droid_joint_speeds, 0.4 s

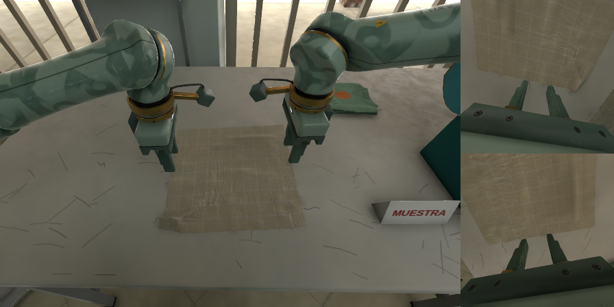R joints 128 30 -116 104 -99 85 -50, 518 -131 67, 0 0 -100, 100 5 0, 39. L joints 96 33 -75 109 130 -127 32, 495 123 67, -1 0 -100, -100 -4 1, 38. Torso joints 187. Base. Head 0 50. Camera 215 0 414, 64 0 -77, 0 -100 0

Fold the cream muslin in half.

[-0.14, -0.02, -0.05, -0.02, -0.09, -0.12, 0.09, 0.65, -0.23, -0.03, 0.07, -0.04, -0.24, 0.02, -0.07, 0.65, 0.002, 0.000, 0.000, 0.000, 0.00, 0.00]
